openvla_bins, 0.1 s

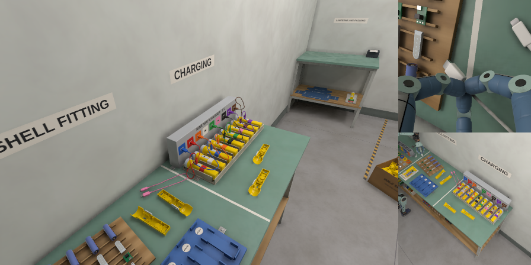R -472 462 500, 48 58 65, -74 67 -5, 0, tips 0 -7 131, 8 4 132, -7 3 132. Base. Camera 679, -4 -85 -53

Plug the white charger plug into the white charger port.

128 128 128 128 128 128 0 128 128 128 128 128 128 128 128 128 128 128 128
